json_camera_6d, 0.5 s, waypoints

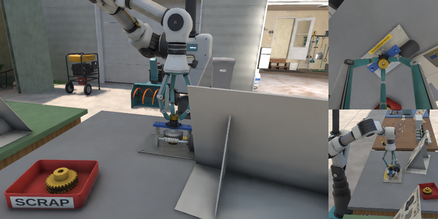R 34 20 689, -3 95 31, 12 31 -94, 35, tips 0 -24 199, 21 13 200, -21 12 199. Base. Camera 340, 3 -95 -31
{"arm": {"position": [0.034, 0.020, 0.689], "rotation": [0.992, -0.013, 0.125, 0.123, 0.309, -0.943], "gripper": 0.035, "thumb": [0.000, -0.024, 0.199], "index": [0.021, 0.013, 0.200], "middle": [-0.021, 0.012, 0.199]}, "base": [0.000, 0.000, 0.000]}

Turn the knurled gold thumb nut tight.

{"arm": {"position": [0.034, 0.020, 0.689], "rotation": [0.144, -0.301, 0.943, 0.989, 0.073, -0.127], "gripper": 0.036, "thumb": [0.000, -0.024, 0.199], "index": [0.021, 0.013, 0.200], "middle": [-0.021, 0.012, 0.199]}, "base": [0.001, 0.000, 0.000]}
